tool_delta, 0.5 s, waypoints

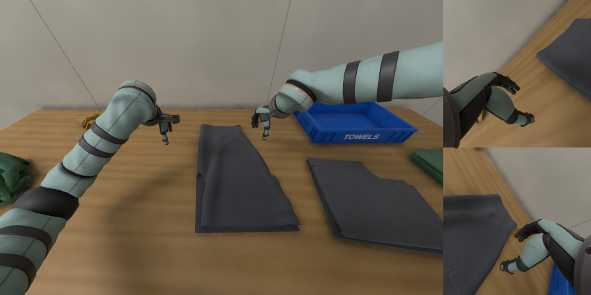R 130 313 406, 0 100 0, -29 0 96, 56, tips 13 5 104, 18 74 105, 4 74 105. L -191 331 405, 0 100 0, 13 0 -99, 56, tips 13 -5 104, 17 -73 105, 4 -74 105. Base. Head 0 28. Camera 444, 0 70 72, 100 0 0

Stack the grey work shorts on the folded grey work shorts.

R500500498500500500501t500500500i500500500m500501500 L500501497500500500501t500500500i500500500m500501500 B500500500
